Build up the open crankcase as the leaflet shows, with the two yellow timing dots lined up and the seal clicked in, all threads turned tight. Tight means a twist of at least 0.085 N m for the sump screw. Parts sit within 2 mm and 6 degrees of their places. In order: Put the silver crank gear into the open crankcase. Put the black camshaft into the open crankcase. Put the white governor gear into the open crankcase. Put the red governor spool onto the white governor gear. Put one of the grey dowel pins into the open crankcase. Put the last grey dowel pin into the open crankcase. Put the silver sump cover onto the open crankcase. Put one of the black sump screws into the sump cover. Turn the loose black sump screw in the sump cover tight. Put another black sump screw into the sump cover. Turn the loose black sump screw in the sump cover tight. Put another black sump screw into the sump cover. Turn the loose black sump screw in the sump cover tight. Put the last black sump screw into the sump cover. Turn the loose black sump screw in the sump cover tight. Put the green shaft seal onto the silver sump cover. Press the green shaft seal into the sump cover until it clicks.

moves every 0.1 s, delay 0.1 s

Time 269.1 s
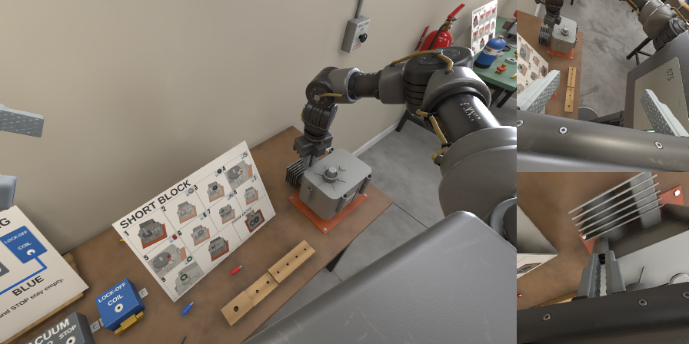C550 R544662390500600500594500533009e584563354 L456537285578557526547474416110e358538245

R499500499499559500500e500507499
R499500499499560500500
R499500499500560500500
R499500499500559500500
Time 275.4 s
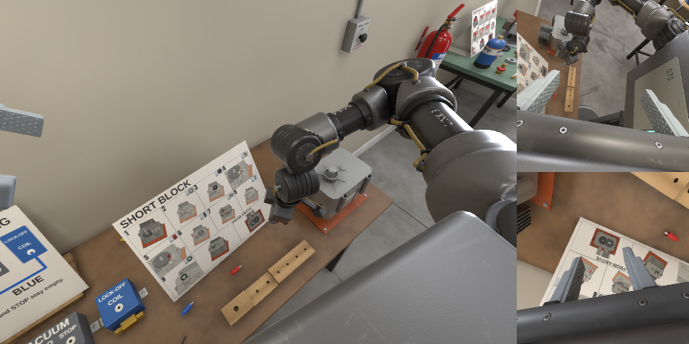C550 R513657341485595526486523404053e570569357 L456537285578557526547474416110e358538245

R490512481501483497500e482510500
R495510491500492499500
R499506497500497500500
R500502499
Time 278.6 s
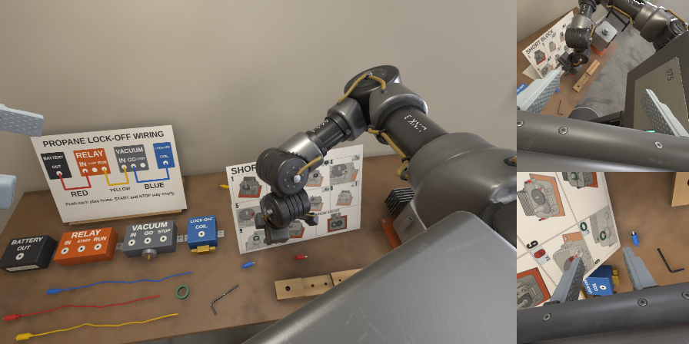C550 R507663332482596523516526405053e560573356 L456537285578557526547474416110e358538245

R479496490501491500500
R468502484501487499500
R457508479501482499500
R449513476502479500500
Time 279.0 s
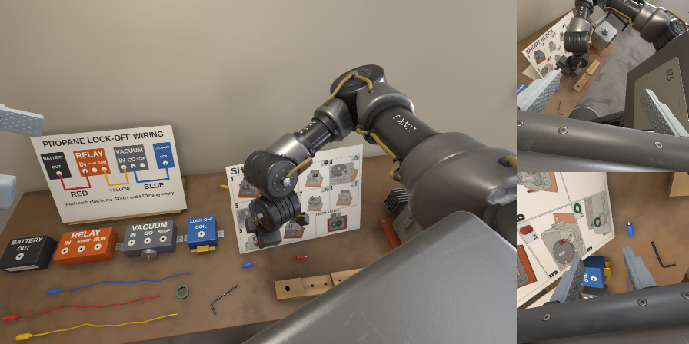C550 R499662328480596521527526407053e550573356 L456537285578557526547474416110e357538245

R446517474502478500500e452517485
R446520473502477500500e454517482
R447521473502478498500e453516479
R449523473501478495500e450513475
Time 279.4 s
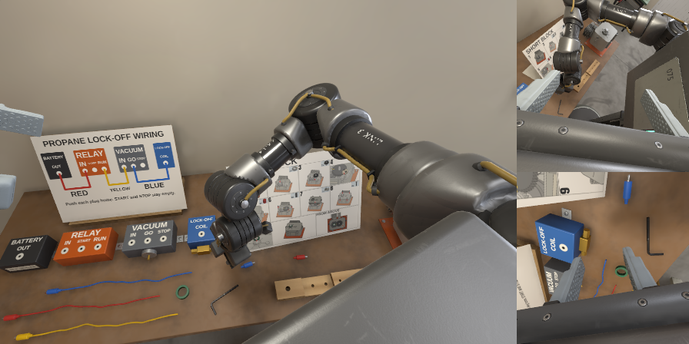C550 R476669317475595516556528422053e531580350 L456537285578557526547474416110e358538245

R450524473498478489500
R455524475495479484500
R465523479494483484500
R475523484495488487500
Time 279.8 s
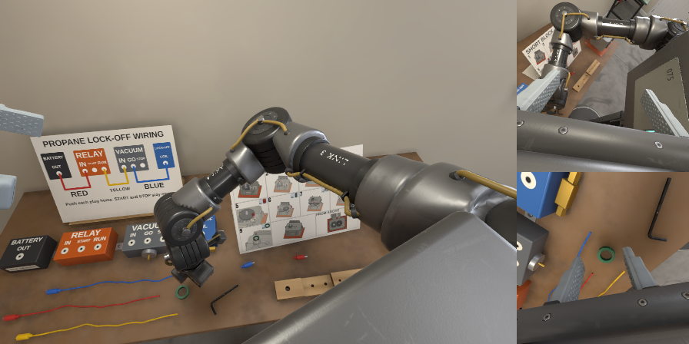C550 R455680306486599507581515444053e506585337 L456537285578557526547474416110e358538245

R486519491497493492500
R494513497498497496500
R500507500
hold
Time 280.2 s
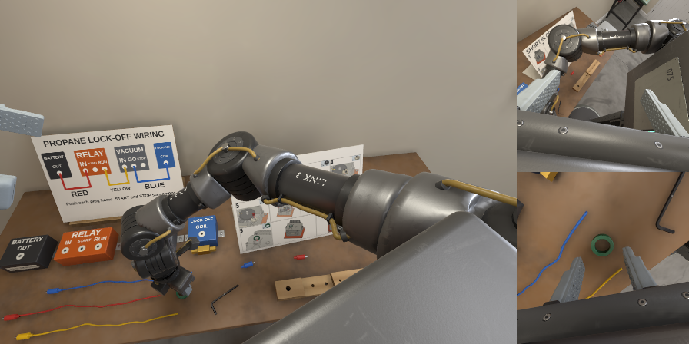C550 R448688302500600500589500454053e495588325 L456537285578556526547474416110e358538246

R500500500
hold
hold
hold
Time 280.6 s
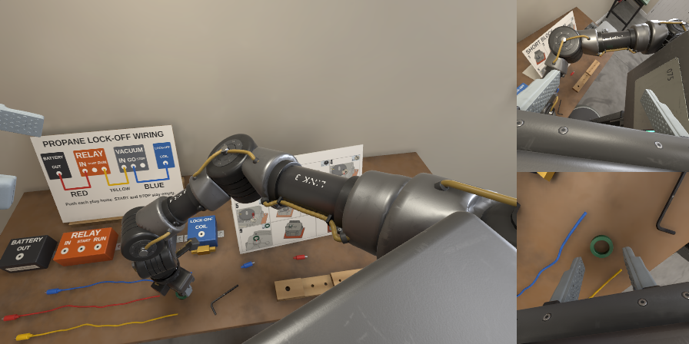C550 R447688301500600500589500454053e494589325 L456537285578556526547474416110e358538245

R499505500
R499512501
R499519500
R499523500
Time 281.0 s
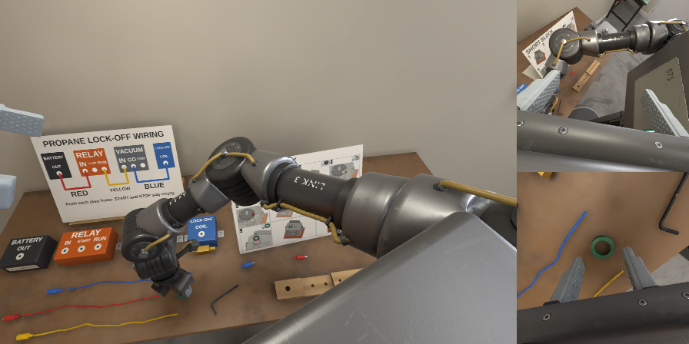C550 R447691302500600500589500454053e494590324 L456537285578557526547474416110e358538245

R500521500501500501500
R500514500
R500506500
hold
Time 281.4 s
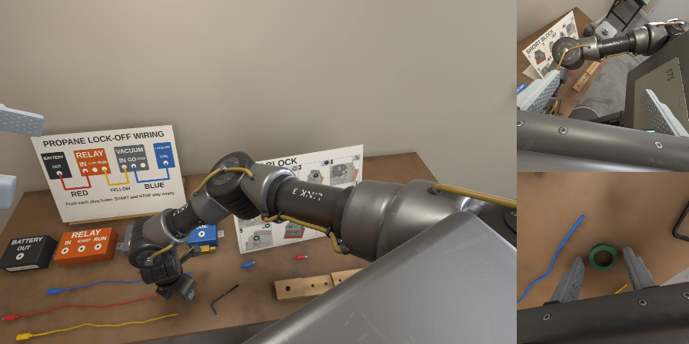C550 R447699302500600500589501454053e494595320 L456537285578556526547474416110e358538245

hold
R500500500
R500500500500500500460
R501500500500500500460
R501500500500500500460
R500500500500500500460
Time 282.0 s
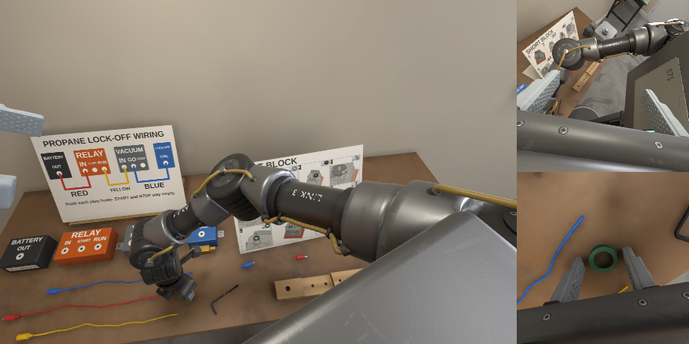C550 R447700302499600501589501454049e494596320 L456537285578556526547474416110e358538245

R500500500500500500462
hold
R500499500
R500493500
R501485501
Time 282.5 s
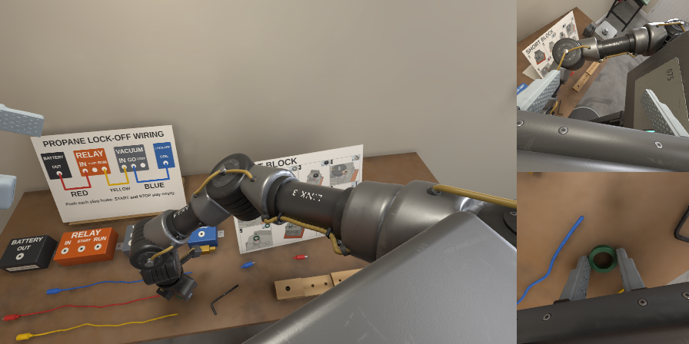C550 R447700302499600501589501454037e494596320 L456537285578556526547474416110e358538245

R509479506502499505500
R519475513505499510500e529483539
R531473522507498514500
R540472528509498516500
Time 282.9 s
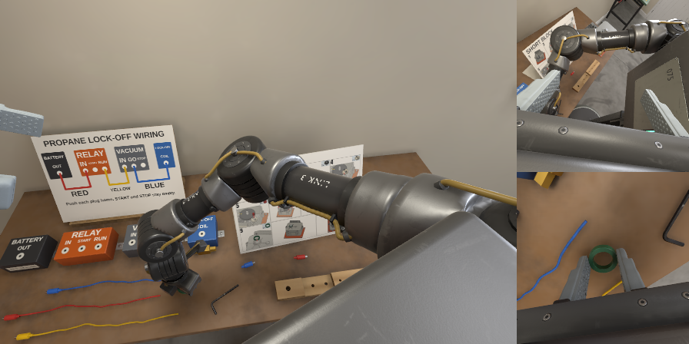C550 R451691304492600505589509455037e501591330 L456537285578556526547474416110e358538246

R546472529508498513500
R548473529506498508500e553479534
R549475529505498502500e546475528
R550476529505499498500e541474522
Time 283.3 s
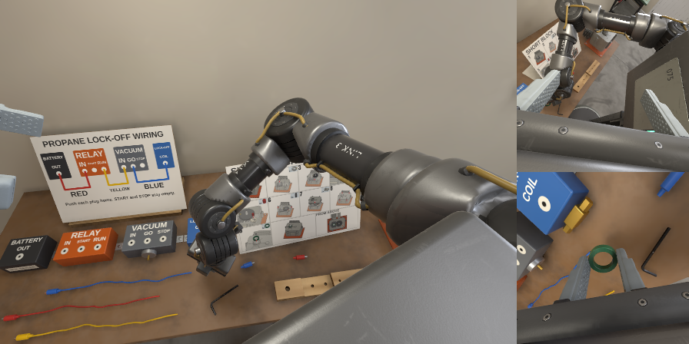C550 R469679316473595515587531460037e523582347 L456537285578557526547474416110e357538245

R551478529504499495500e541475518
R552480530504499494500e541475515
R552480530504499494500e543473514
R551479529503499495500e546473509
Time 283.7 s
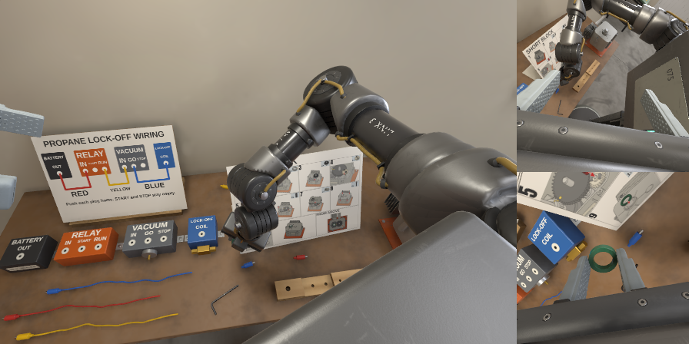C550 R491669329478595521589529464037e543572356 L456537285578556526547474416110e358538245

R548480527503499494500
R541484523503499495500
R529492517502499496500
R517500510
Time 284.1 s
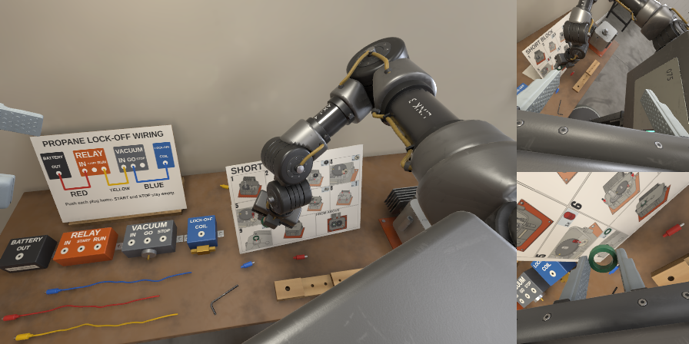C550 R511660340484596525591524467037e561561358 L456536285578556526547474416110e357538245

R508503505
R502502501500500499500
hold
hold
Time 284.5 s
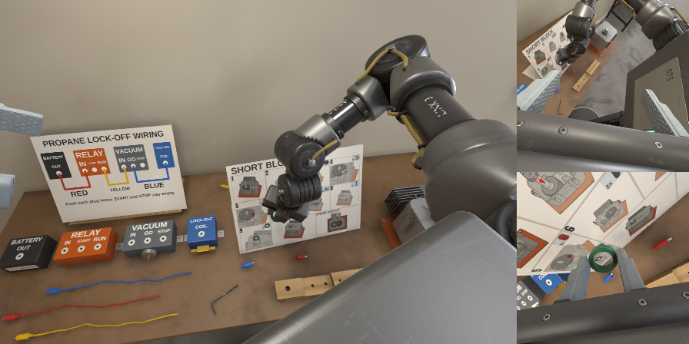C550 R516661343486596525592522467037e567561358 L456536285578557526547474416110e357538245

hold
hold
B499500496
B494500482
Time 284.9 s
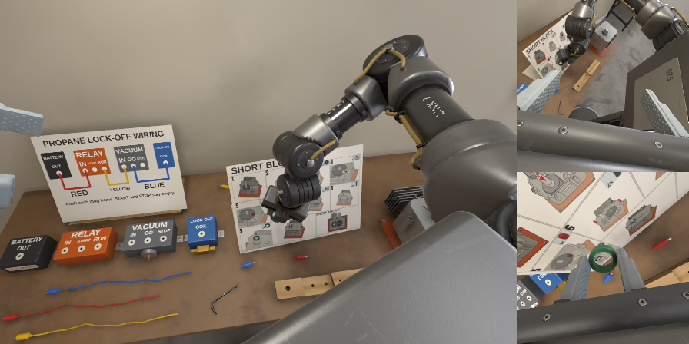C550 R516661343487596525592521467037e567561358 L456536285578556526547474416110e358538245

R501500500 B489500464
R503499499 B485501449
L506499499 B482501441
B481501440
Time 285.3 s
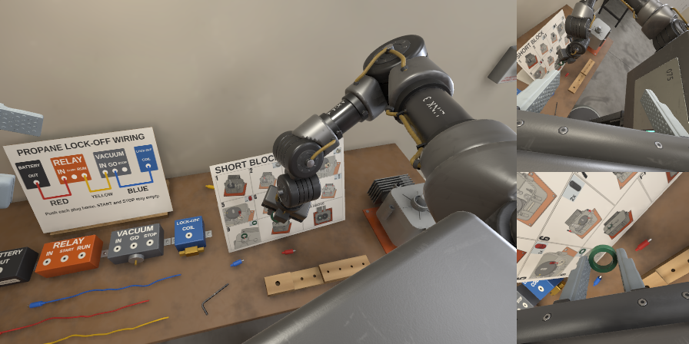C550 R517661343487596525592521467037e568560358 L456537285578556526547474416110e359538245

R501500499 B483501446
B487501458
L495500499 B492500475
hold
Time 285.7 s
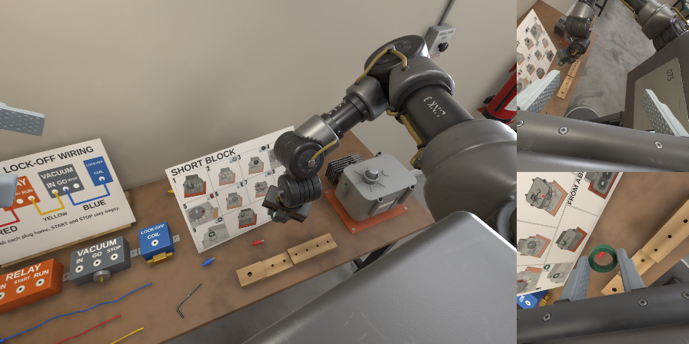C550 R516661343486596526592522467037e566561358 L456536285578557526547474416110e357538246

R497500501
hold
L500500500
hold
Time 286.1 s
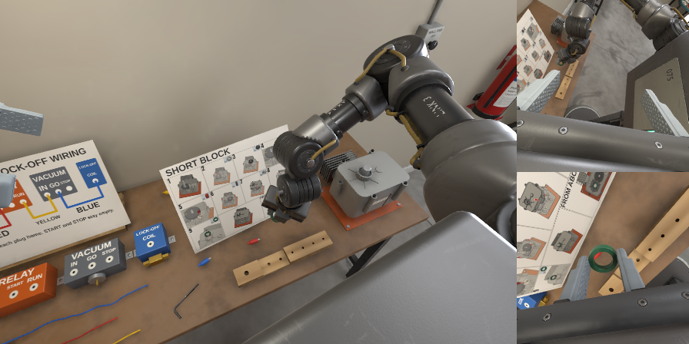C550 R516661343487596525592521467037e567561358 L456536285578556526547474416110e358537245

hold
hold
R499500500
hold
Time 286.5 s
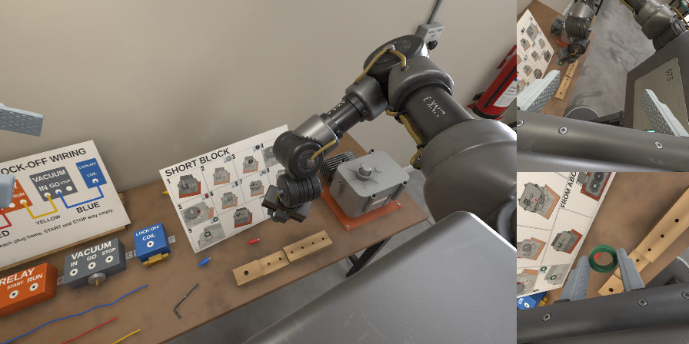C550 R516661343487596526592522467037e566561358 L456536285578557526547474416110e357537246

hold
R503495501500501500500
R508490504500503500500
R519486510500508500500
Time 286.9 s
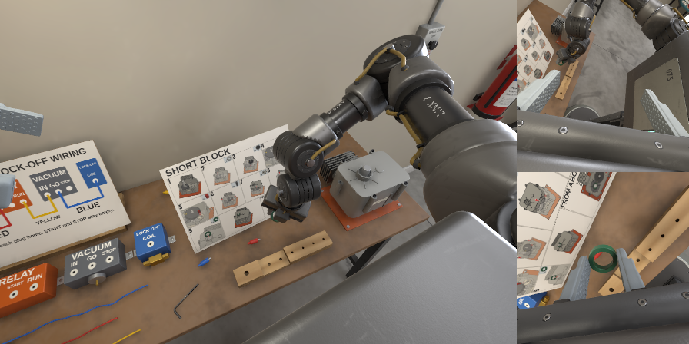C550 R516660343487596525592521467037e567560358 L456536285578556526547474416110e358537245

R530485517501513501500
R541486522501517501500
R548487525500520501500e558495485
R552487527501521501500e559495480
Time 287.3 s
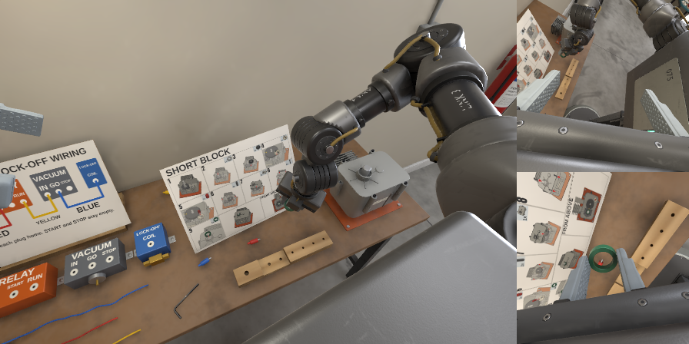C550 R529654349491595528584523451037e581555356 L456536285578556526547474416110e358537245

R552487528501521501500
R551486528502521502500
R549487526501520502500
R549487526498521502500
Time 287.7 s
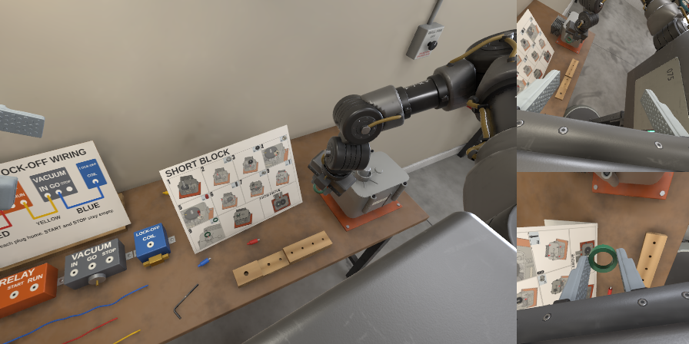C550 R550649361498595531564525428037e605553346 L456537285578557526547474416110e357538245

R551489526495521503500
R551493525490521504500
R549496522486520504500
R542499519485517503500
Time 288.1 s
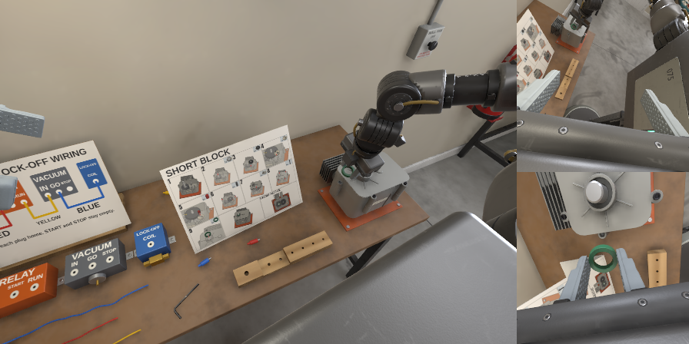C550 R572644372502597523537521410037e622551334 L456537285578556526547474416110e357538245

R533503515485514502500e495497504
R521506510490509501500e493497507
R511507506495505501500
R504505501498502500500
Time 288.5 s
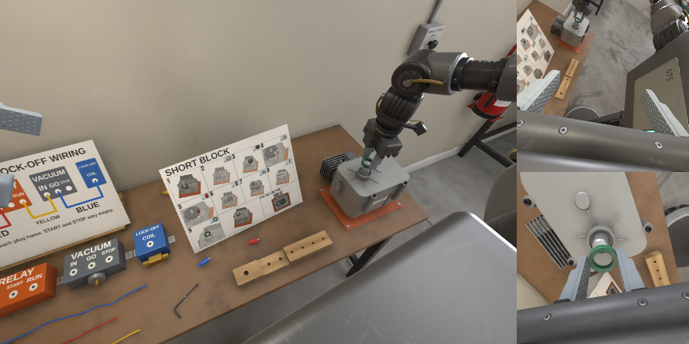C550 R587645378500600503517503401037e621549334 L456536285578557526547474416110e358537245

hold
hold
hold
hold
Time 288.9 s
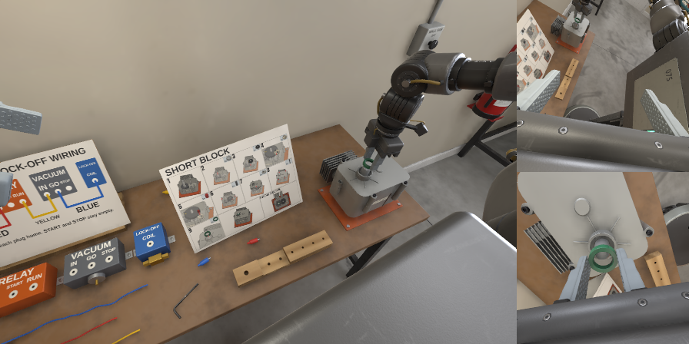C550 R588646379500600501515501401037e621550335 L456536285578557526547474416110e358537246

hold
hold
R500500500
hold
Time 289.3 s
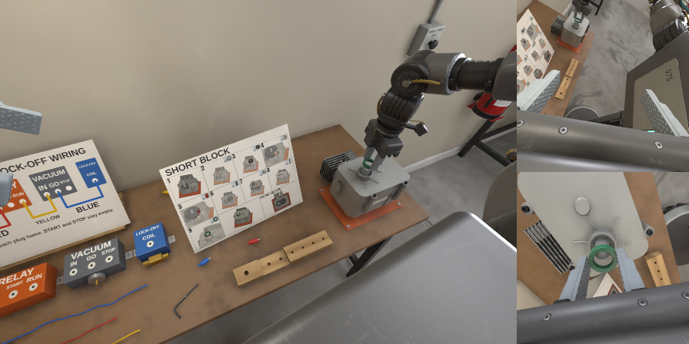C550 R588646379500600501515501401037e621550334 L456536285578557526547474416110e358537245

R499500500
hold
hold
R500504500
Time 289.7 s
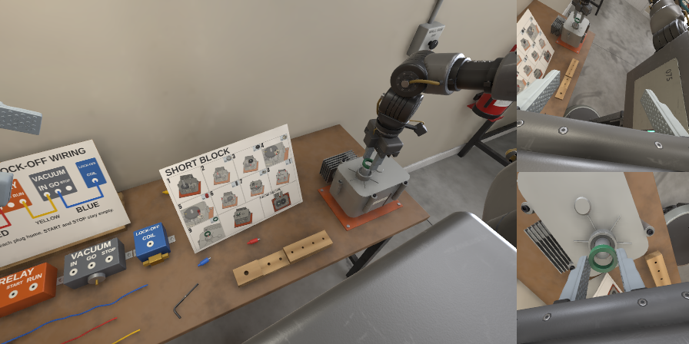C550 R588646379500600501515501401037e621550335 L456536285578557526547474416110e358537245

R501508501
R501510501
R500511500
R500512500
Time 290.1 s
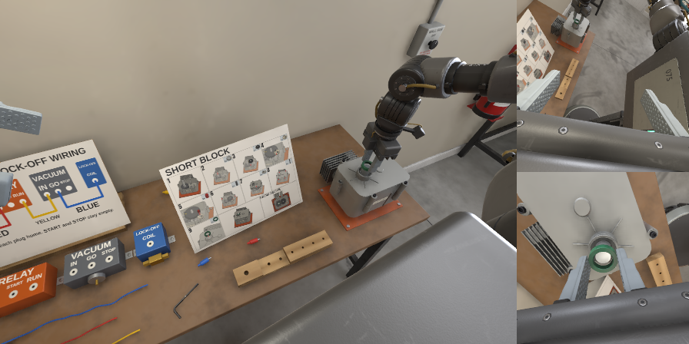C550 R588650379500600501515501401037e620551335 L456536285578557526547474416110e358537245

R500513499
R500512499
R500509500
R500504500
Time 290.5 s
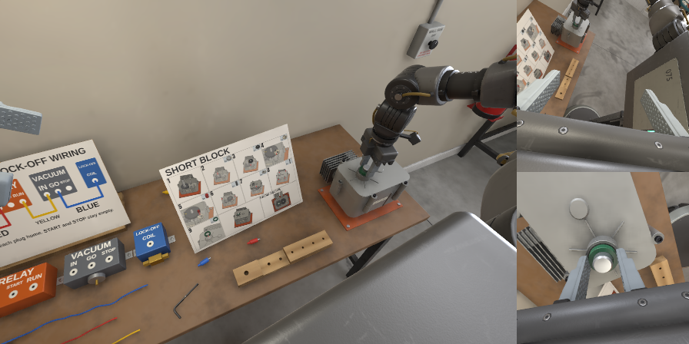C550 R588655379500600501515501401037e619553336 L456536285578557526547474416110e358537245

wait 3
R500500500
hold
hold
R500500499499500500510
